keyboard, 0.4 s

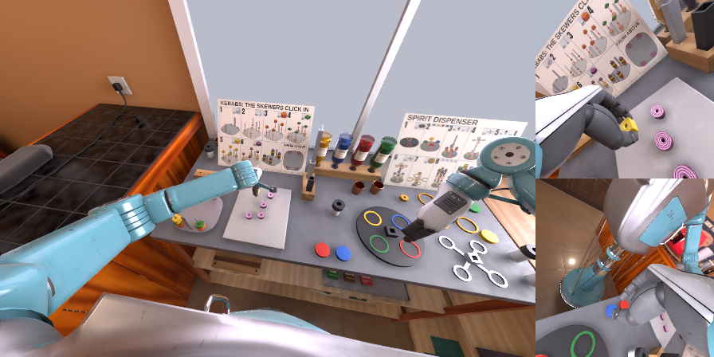R 356 419 185, 0 100 0, -89 0 -46, 10, tips 15 29 124, 16 65 125, 6 44 74. L -44 558 433, 0 100 0, -8 0 -100, 20, tips 15 -27 124, 21 -62 126, 4 -62 125. Base. Head 9 49. Camera 622, 0 75 66, 100 0 0

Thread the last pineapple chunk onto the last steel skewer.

L> a62 r25 s43 x16 thumb 0 -2 -1 index 0 2 -1 middle 0 2 -1
